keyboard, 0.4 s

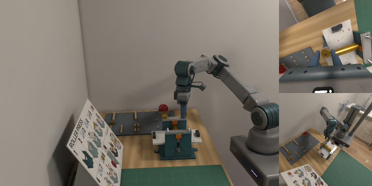R 186 593 1265, 0 100 0, -27 0 -96, 35. Base. Camera 753, -1 35 94, 100 4 0

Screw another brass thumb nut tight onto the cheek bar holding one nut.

> x20
